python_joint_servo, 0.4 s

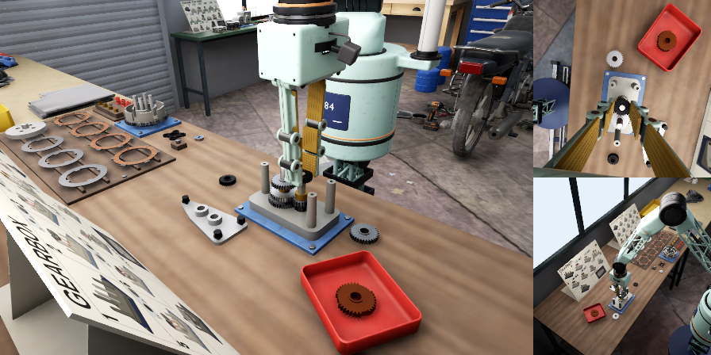R joints -25 37 117 0 26 -66, 642 285 939, 0 0 -100, 100 0 0, 34. Torso joints 159. Base. Camera 1080 636 1245, -61 -61 -50, -69 72 -3
arm.servo_j([-0.434, 0.647, 2.035, 0.007, 0.462, -1.146])
arm.gripper.move(0.034)
torso.move(0.159)
base.move(0.000, 0.000, 0.000)

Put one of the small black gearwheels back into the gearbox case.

arm.servo_j([-0.435, 0.685, 2.042, 0.005, 0.416, -1.144])
arm.gripper.move(0.000)
